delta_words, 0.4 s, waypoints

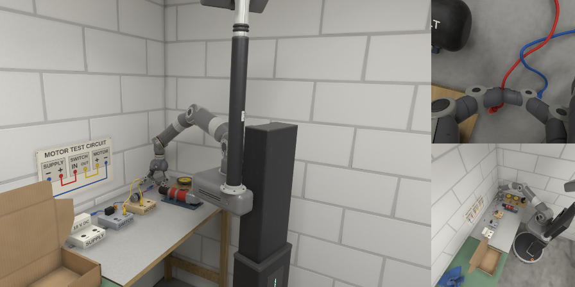R -340 657 1689, -4 100 5, -98 -5 19, 0, tips 0 -11 159, 30 109 169, 0 7 162, -30 112 167. Base. Camera 1561, 1 22 98, 100 -3 0

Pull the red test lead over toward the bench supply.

R up 4 tipaway 0t500519486i500499501m500469474r500492505
